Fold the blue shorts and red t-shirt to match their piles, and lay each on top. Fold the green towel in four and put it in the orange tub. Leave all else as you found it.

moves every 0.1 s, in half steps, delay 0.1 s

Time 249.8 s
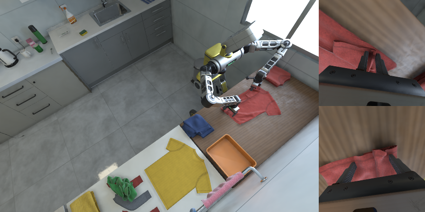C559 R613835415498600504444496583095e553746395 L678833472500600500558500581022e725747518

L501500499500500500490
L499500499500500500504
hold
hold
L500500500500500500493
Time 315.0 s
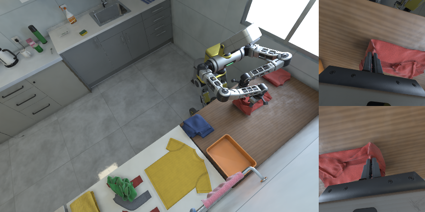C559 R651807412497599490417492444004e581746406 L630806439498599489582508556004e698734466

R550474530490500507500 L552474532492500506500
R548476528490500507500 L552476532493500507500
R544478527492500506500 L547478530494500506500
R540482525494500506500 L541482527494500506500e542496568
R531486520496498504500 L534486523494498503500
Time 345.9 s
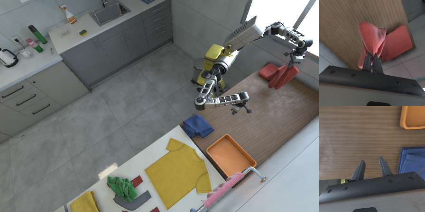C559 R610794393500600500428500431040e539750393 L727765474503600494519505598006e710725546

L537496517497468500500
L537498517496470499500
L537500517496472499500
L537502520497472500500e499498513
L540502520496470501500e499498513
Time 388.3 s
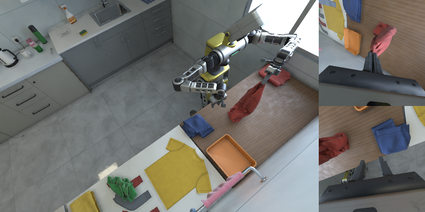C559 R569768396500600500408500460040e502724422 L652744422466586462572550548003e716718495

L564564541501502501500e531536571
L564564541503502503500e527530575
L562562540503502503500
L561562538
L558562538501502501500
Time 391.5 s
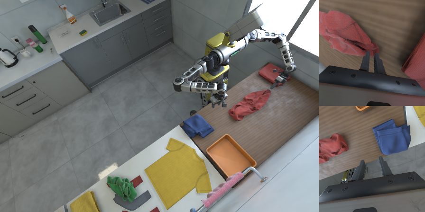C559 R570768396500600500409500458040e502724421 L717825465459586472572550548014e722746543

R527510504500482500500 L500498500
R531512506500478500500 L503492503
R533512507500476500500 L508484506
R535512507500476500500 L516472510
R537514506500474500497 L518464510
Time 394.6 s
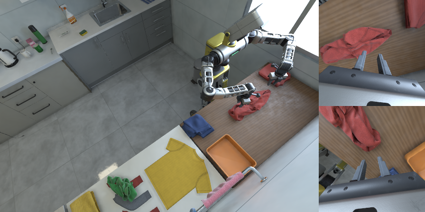C559 R620786406500600500507500400034e549722395 L693787449500600500600500498033e724733514

L493508496501486501500
L492512494501482501500
L492512494501478501500
L490512493500476503500
L489514494500476503500
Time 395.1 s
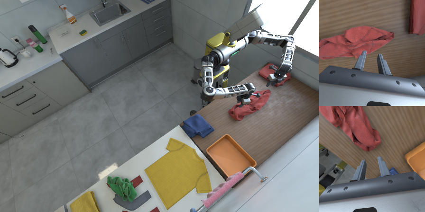C559 R620786406500600500507500400034e549722395 L692789447499600501599501514033e723735512

L489516494501474501500e499500493
L489516492501472501500e496504487
L487516490501470501500e497508492
L487518493501470504500
L487518493501468504500
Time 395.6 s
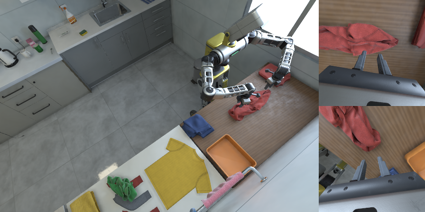C559 R620786405500600500507500400034e549723395 L688793445496600502592503539033e722736510

L486518492500466503500
L484520490501466501500
L484520490503466503500
L484520490501466504500
L484522490500464503500
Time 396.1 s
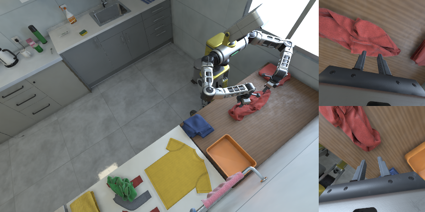C559 R620786405500600500507500400034e549723395 L685798443493600502577504563033e721740507

L484522490501462501500
L484520490503462503500
L483520489501464504500
L484522487501464504500
L486522489501464504500
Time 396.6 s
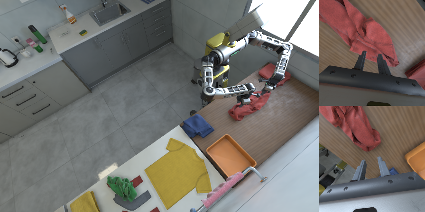C559 R620786405500600500507500400034e549723395 L680804440490599500551505586033e719744505

L484520490500464503500e493508490
L484520490501464501500
L484522490503464503500
L484522490501464504500
L486520489500464503500
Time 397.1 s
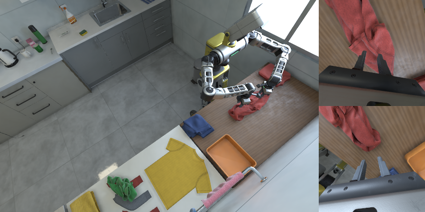C559 R620786405500600500507500400034e549722395 L676810438487599498519504598033e716748502

L487518490501466501500
L486518489501468501500
L484518490500468503500
L486518492500468503500
L489516492501470504500
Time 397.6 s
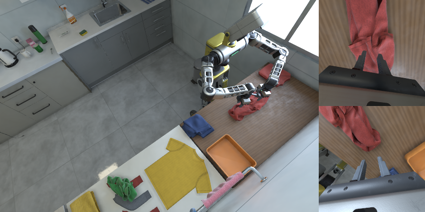C559 R620786405500600500507500400034e549722395 L672815435486599495486503599033e714753501

L489516492503474503500
L490516493501474501500
L490514493500476503500
L492512494500478503500e496504496
L492512494501480501500
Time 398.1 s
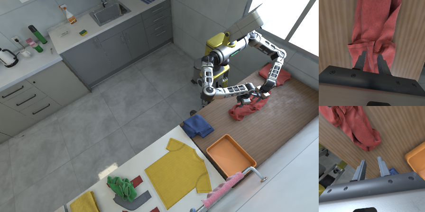C559 R620786406500600500507500400034e549722395 L669820432485599492460501591033e712757500

L492510494500482500500
L493510496500484500500
L496508496501486501500
L496510496501488501500
L497516497
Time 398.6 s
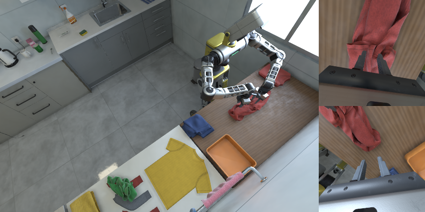C559 R620786406500600500507500400034e549722395 L667822431485598491446500584033e710758499

L496522499
L496524499
L497524497
L499520499
L500516500
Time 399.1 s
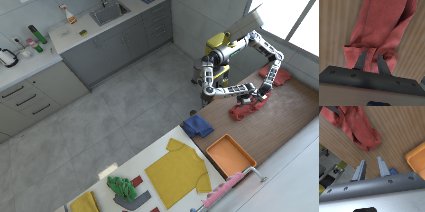C559 R620786406500600500507500400034e549722395 L666828430485598491445500583033e708761498

L500510500500500500497
L499506499500500500496
L499504499
L500502500500500500503
hold
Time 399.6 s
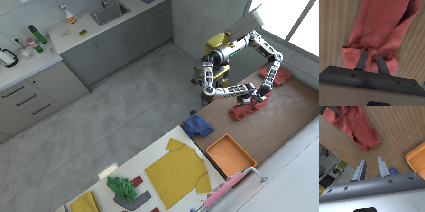C559 R620786405500600500507500400034e549722395 L666830430485599491445499583029e707762498

hold
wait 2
L500504500497498500500
L500508500
L500510500
L501510499
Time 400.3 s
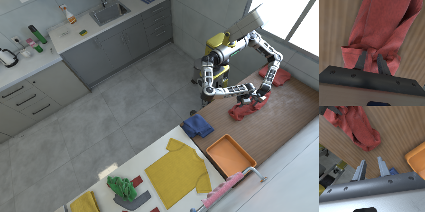C559 R620786406500600500507500400034e549722395 L666831430485598490444500583032e707763499

hold
hold
hold
L499500499500500500496
L500502500500500500493
L499502501500500500490
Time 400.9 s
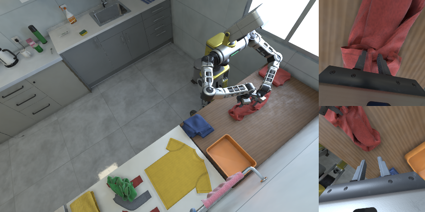C559 R620786406500600500507500400034e549722395 L666832430485598490444500583025e707763498

hold
L497500503500500500494
hold
L500500503500500500497
L500500503
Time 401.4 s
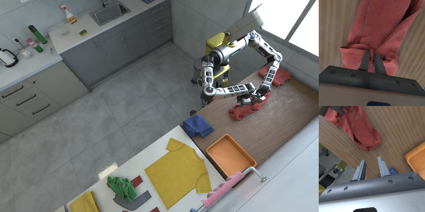C559 R620786406500600500507500400034e549722395 L666833431485598490444500583016e707763499

L497500503500500500495
L497500503
L499502504500500500497
hold
L499500501
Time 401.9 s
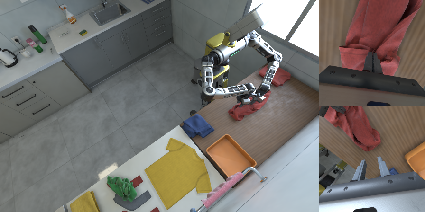C559 R620786406500600500507500400034e549722395 L666833431485598490444500583002e707763499

L497500503
hold
L500502503500500500490
hold
hold
hold
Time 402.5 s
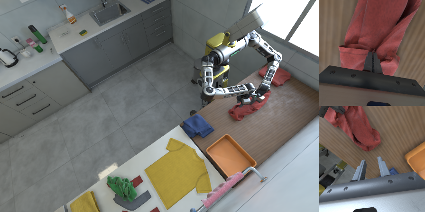C559 R620786406500600500507500400034e549722395 L665832432485598489444500583002e707763500

hold
L504482496497500503500
L510464493496500507500
L513450490494500508500e521476510
L513444490494500511500e523472511
R500500500 L514436489493502513500
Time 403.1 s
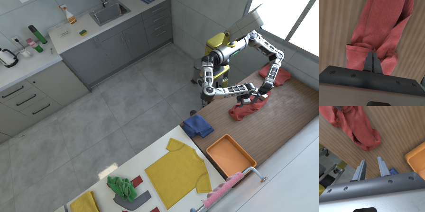C559 R620786406500600500507500400034e549723395 L667826431481597487444501583002e710761501

L517432489492502514500
L516432490492500514500
L513430490492500511500
L511428492492500511500
L510426493493500513500
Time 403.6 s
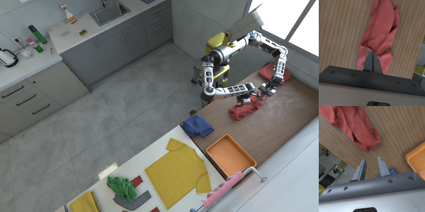C559 R620786406500600500507500400034e549723395 L671806428469593479444500583002e715754506

L511424494493500513500
L508422494493500513500
L510418493490500513500e514470511
L508416494490500513500
L508412494493500513500
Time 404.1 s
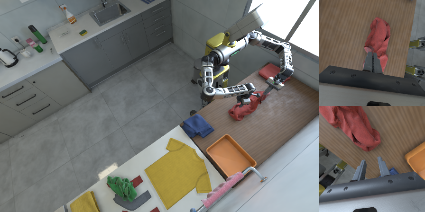C559 R620786406500600500507500400034e549723395 L674784426459586472444500583002e719748509

L507412496493500513500
L507412496492500511500
L506412497492500511500
L504412496493500510500
L503412497494500508500
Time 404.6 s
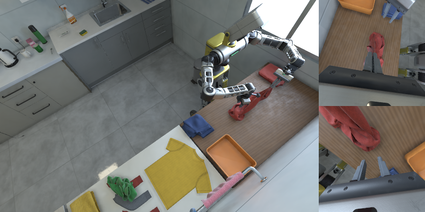C559 R620786406500600500507500400034e549723395 L676760425449579466444500583002e721741510

L500410497496500507500
L500408500496500507500
L500402500496500507500e500458486
L500398500496500507500e497452480
L499396499496500507500e496450479
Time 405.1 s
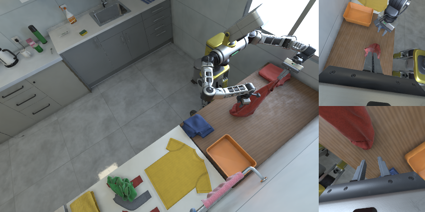C559 R620786406500600500507500400034e549723395 L676738425444574463444500583002e722732507

L499398499496500507500
L500400500494500506500
L500404500496500504500
L499414499497500506500
L499424499
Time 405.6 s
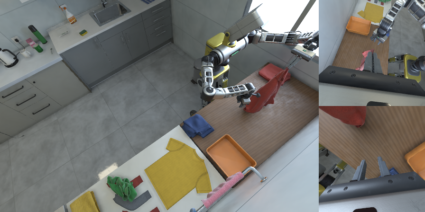C559 R620786406500600500507500400034e549723395 L676710425440570460444500583002e719719501

L500438500497500503500
L500452500
L500474500499500501500
hold
hold
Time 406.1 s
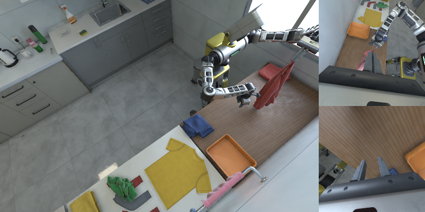C559 R620786406500600500507500400034e549723395 L676695425438567459444500583002e716710497

hold
hold
hold
hold
L500498500
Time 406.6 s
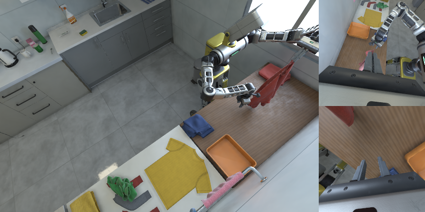C559 R620786406500600500507500400034e549723395 L676695425438567459444500583002e716710497

hold
hold
R493500487 L484500501
R486500472 L466498503
R477500460500498500500 L452498503
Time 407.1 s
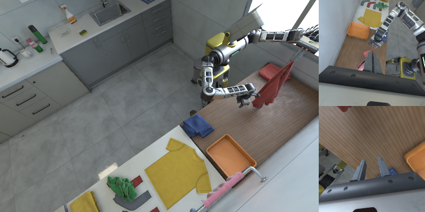C559 R620786405500600500507500400034e549723395 L675695425438567459444500583002e716710497

R475500455 L443498503
R473500451500498500500e475498506 L436498504499500501500
R473500448e477494506 L434496504
R472500446500498500500 L435496506
R472500446 L435496506
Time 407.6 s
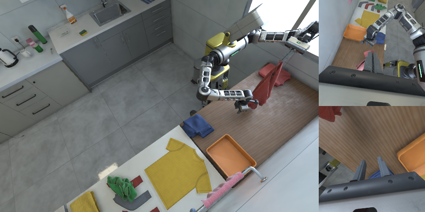C559 R613786392500600500508500400034e542722396 L659695426438567458444500583002e714710494

R475500452500498500500 L439498504
R477500455 L448498504
R482500465 L456498504
R486500475 L469498503e493486496
R493500484 L482498501
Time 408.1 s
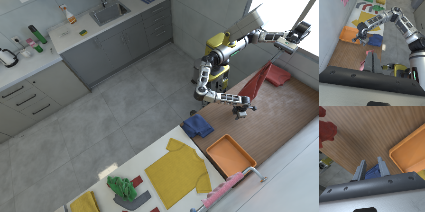C559 R606786379500600501510501400034e537723398 L643694427438567459444500583002e711707490

hold
hold
hold
hold
hold
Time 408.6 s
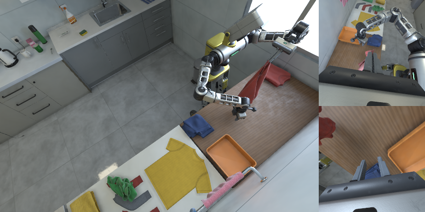C559 R606786378500600500510500400034e537723398 L642694427438567459444500583002e710706490

R501500501
hold
R501500501500498500500
hold
hold
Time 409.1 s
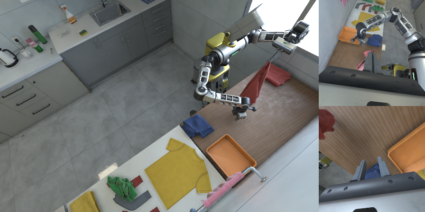C559 R606786378500600500510500401034e537723398 L642694427438567459444500583002e710706490

hold
hold
hold
hold
hold
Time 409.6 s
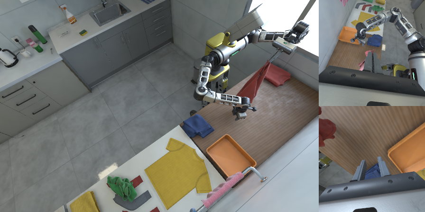C559 R606786378500600500510500401034e537723398 L642694427438567459444500583002e710706490

hold
L510518501
L517536503
L525546503
L530550504
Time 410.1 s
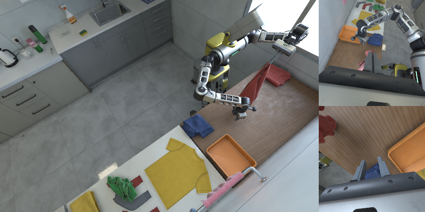C559 R606786378500600500510500401034e537723398 L644699428438567458444500583002e712709492

L535552507499500499500
L541550507
L547550507500502497500
L551552508
L558552510499504496500
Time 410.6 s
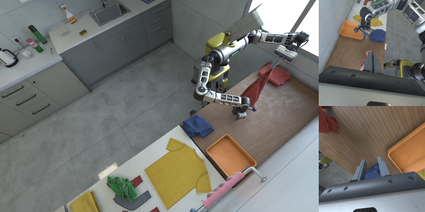C559 R606786378500600500510500401034e537723398 L655713429439567458445501583002e718720499

L562552511
L564554510497504497500
L565554508497504494500
L566554510497504494500
L565556511499504496500
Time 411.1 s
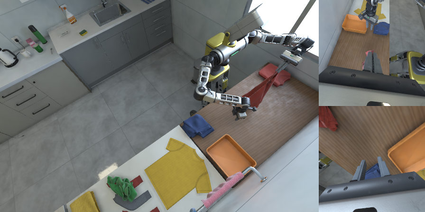C559 R606786378500600500510500401034e537723398 L672727432440568459448505585002e723730510

L562556511499504496500
L561556510499504496500
R504502501 L559554508497504497500
R511504506 L559554508497502497500
R523506511 L558556510499502496500
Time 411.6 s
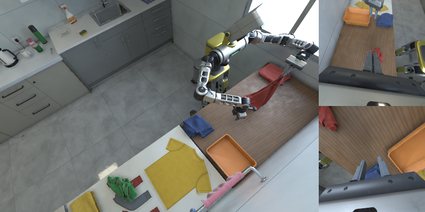C559 R606787378500600500510500401034e537723398 L687741434440569460451508587002e724737520

R531508517 L557556508499504496500
R541512521 L557556508499504496500
R548514525 L557558508499502496500e500508520
R554514528 L557558508499502496500
R559516531499498499500 L557556508497504497500
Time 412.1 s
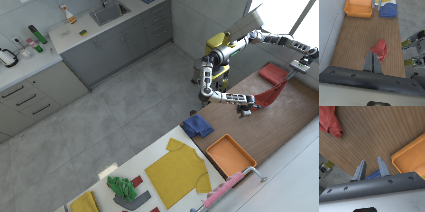C559 R615789383500600501510501401034e545724396 L703756437441570460454511588002e724741526

R565518534 L554558508497504497500
R568520534500498500500e566504496 L551558508499504496500
R569520535 L548558508499502496500
R569518535 L547560507499502496500
R568518537 L545564508499504496500
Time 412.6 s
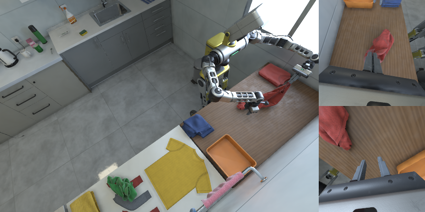C559 R635795393500600500512500401034e562726394 L718774439442571461457514589002e723745527

R566518535499498499500 L545570508499504496500
R561518532 L545574508499504496500
R558516530 L545574508499504493500
R552514527 L540572508499504493500
R547512524500498500500 L535566507
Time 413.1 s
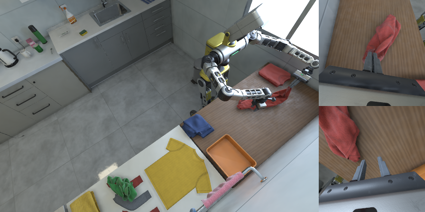C559 R650799401500600500513500401034e580730397 L730791441443573462461517590002e721750523

R535510518 L528556506499502496500
R525508514 L521542504
R514504508 L513522501
L506506500
L500500500
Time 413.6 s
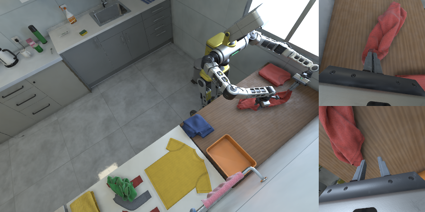C559 R659801406500600500514500401034e589732400 L737804443445574462463519591002e719753517

hold
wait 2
L500500500500502500500
hold
R504504501500498500500
R508512506500494500500
